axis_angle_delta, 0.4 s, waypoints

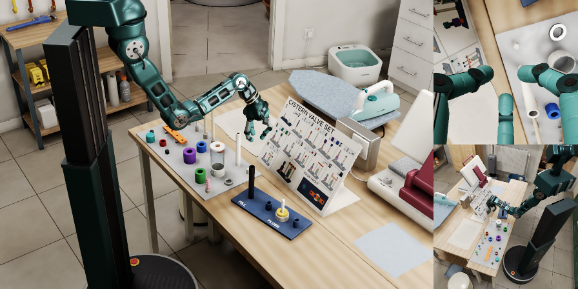R 468 241 192, 0 0 -100, -100 3 0, 32, tips 0 -25 153, 21 12 152, -21 12 152. Base. Camera 620 -1556 1431, -14 80 -58, 99 16 -1

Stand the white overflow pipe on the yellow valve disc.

position: -7.2 4.2 0.4; rotation: 0.09 0.07 0.99 3.7; gripper: 3.3; thumb: 0.0 0.0 0.0; index: 0.0 0.1 0.0; middle: 0.0 0.0 0.0
base: 0.0 0.0 0.0
